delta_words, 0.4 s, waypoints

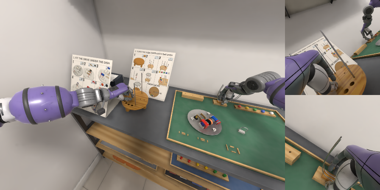R 485 389 427, -4 100 2, 37 0 93, 25, tips 15 27 124, 24 67 125, 6 67 125, -10 40 66. L -64 344 403, 45 81 38, -63 58 -52, 0, tips 15 -39 124, 16 -56 125, 6 -43 74, -10 -40 66. Base. Head 0 39. Camera 425, 0 63 78, 100 0 0

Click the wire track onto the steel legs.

R down 5 away 1 tipaway 0 close 2t500502500i500498500m500498500r500500500 L left 1 down 9 tipnear 1 ccw 1 open 16t500521504i500500500m500500500r500500500 B500500500 E500500
